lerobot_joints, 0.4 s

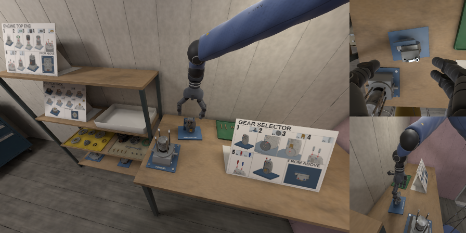R joints 129 7 -126 102 -51 32 -89, 726 81 1022, 0 2 -100, 4 -100 -2, 108, tips 0 -70 177, 15 60 178, -15 62 178. Torso joints 624. Base. Camera 140 21 1453, 76 21 -62, 27 -96 0
{"j1.pos": 129.1, "j2.pos": 7.1, "j3.pos": -126.0, "j4.pos": 101.9, "j5.pos": -51.5, "j6.pos": 31.6, "j7.pos": -88.6, "grip.pos": 71, "thumb_x.pos": 0.0, "thumb_y.pos": -70.0, "thumb_z.pos": 176.8, "index_x.pos": 15.2, "index_y.pos": 59.7, "index_z.pos": 177.7, "middle_x.pos": -15.2, "middle_y.pos": 61.7, "middle_z.pos": 177.9, "t1.pos": 624.2, "forward.pos": 0.0, "left.pos": 0.0, "turn_left.pos": 0.0}

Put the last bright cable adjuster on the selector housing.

{"j1.pos": 127.8, "j2.pos": 7.8, "j3.pos": -124.7, "j4.pos": 101.4, "j5.pos": -53.8, "j6.pos": 31.0, "j7.pos": -78.6, "grip.pos": 51, "thumb_x.pos": 0.0, "thumb_y.pos": -56.2, "thumb_z.pos": 176.8, "index_x.pos": 15.2, "index_y.pos": 40.0, "index_z.pos": 168.1, "middle_x.pos": -15.2, "middle_y.pos": 42.6, "middle_z.pos": 172.4, "t1.pos": 624.3, "forward.pos": 0.0, "left.pos": 0.0, "turn_left.pos": 0.0}
